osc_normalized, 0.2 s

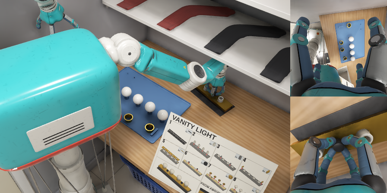R 20 -789 50, -2 0 -100, 52 -85 -1, 20, tips 0 -16 123, 17 0 123, 0 17 123, -16 0 123. L 271 -141 510, 32 -19 -93, 78 -50 37, 126, tips 0 73 123, 73 0 123, 0 -73 123, -73 0 123. Base. Camera -698 70 1157, 58 -36 -73, -51 -86 2

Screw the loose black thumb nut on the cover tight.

[-0.001, 0.001, -0.004, -0.015, 0.008, -0.601, 0.92, 0.000, 0.000, 0.000, 0.000, 0.000, 0.000, 0.000, 0.000, 0.000, 0.000, 0.000, 0.000, 0.000, 0.000, 0.000, 0.000, 0.000, 0.000, -1.00, 0.000, 0.000, 0.000, 0.000, 0.000, 0.000, 0.000, 0.000, 0.000, 0.000, 0.000, 0.000, 0.000, 0.000, 0.000]
